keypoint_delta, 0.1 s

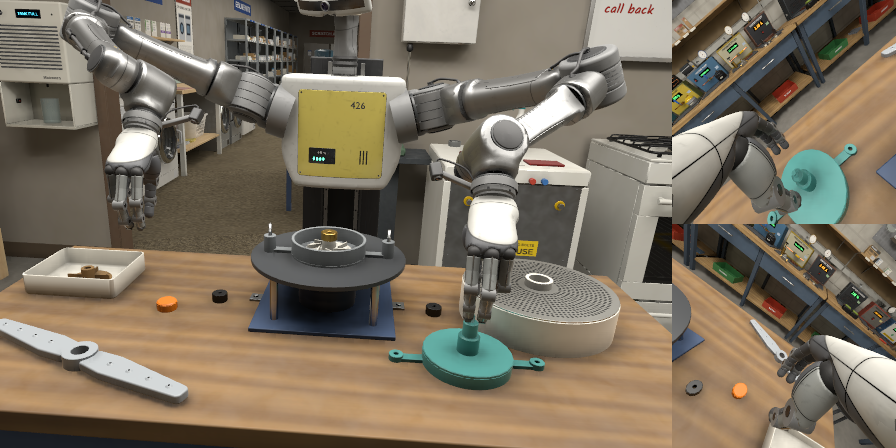R -323 265 823, 0 100 0, -6 0 -100, 45, tips 14 20 134, 26 81 135, 6 81 135, -11 43 71. L 210 318 649, 0 100 0, 18 0 98, 64, tips 12 -11 134, 26 -91 135, 7 -91 135, -11 -43 71. Base. Camera 1245, 1 31 95, 100 -4 0

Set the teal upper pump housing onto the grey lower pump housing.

R500500500t500500500i500500500r500500500 L500510500499500496501500505t501497500i500504500m500504500r500500500 B500500500
